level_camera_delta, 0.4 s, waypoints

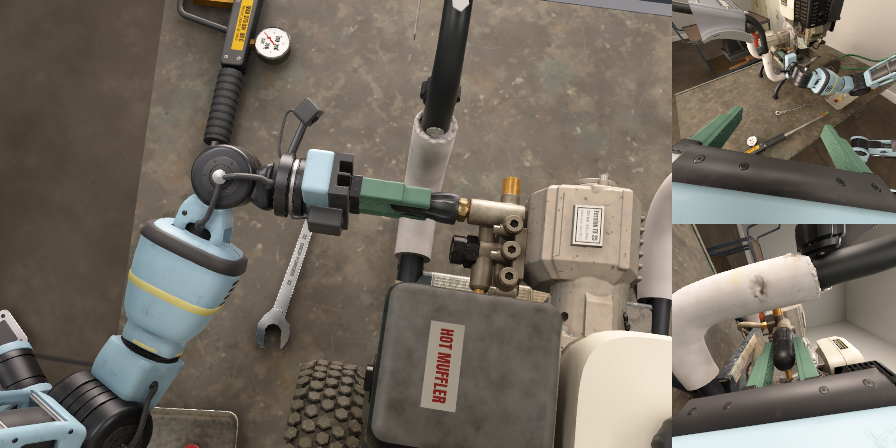R 74 842 302, 99 0 -16, 0 -100 1, 26. L -357 655 599, 70 50 -51, -68 24 -70, 110. Camera 1134, -2 95 32, 100 2 0

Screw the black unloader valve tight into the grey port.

R500500501500499500514 L500500500
